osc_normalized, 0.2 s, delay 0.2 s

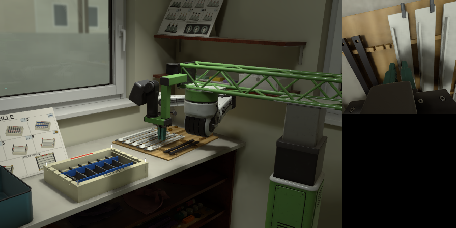R 707 -280 66, 0 0 -100, 100 -8 0, 14. Base. Camera -322 1280 678, 51 -82 -25, -84 -54 3

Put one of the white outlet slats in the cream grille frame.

[0.000, -0.002, -0.053, 0.000, 0.000, 0.000, 0.70, 0.000, 0.000, 0.000]
